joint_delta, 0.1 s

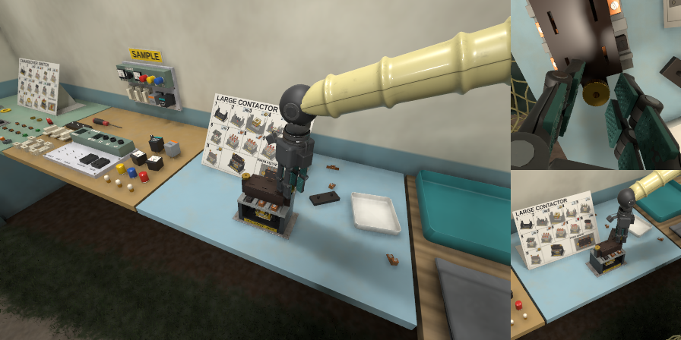R joints 130 17 59 110 -56 -65 25, 619 72 161, 0 -1 -100, 76 -65 1, 34. Torso joints 566. Base. Camera 134 25 578, 76 23 -60, 29 -96 0

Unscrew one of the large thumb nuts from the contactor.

R538477457501540537737500 B500500500
